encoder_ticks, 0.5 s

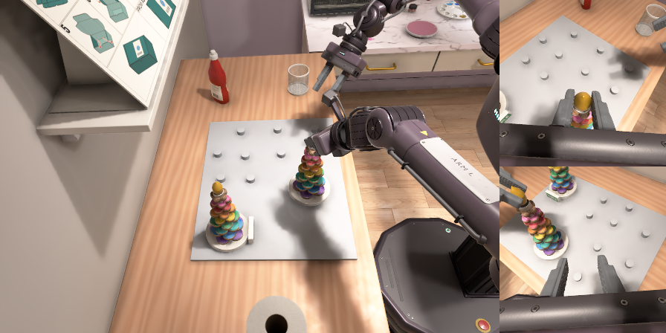R joints 114 87 -104 127 -52 5 -85, 494 -232 228, 54 46 -71, 64 -77 0, 40. L joints 108 35 -102 109 -41 -3 -69, 534 -51 225, 40 -59 -71, -83 -56 0, 22. Torso joints 627. Camera 626 551 856, 8 -63 -77, -100 -4 -7
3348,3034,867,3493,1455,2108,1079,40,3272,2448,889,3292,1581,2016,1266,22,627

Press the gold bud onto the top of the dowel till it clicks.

3349,3036,868,3495,1454,2108,1080,40,3272,2448,889,3292,1580,2016,1265,60,627
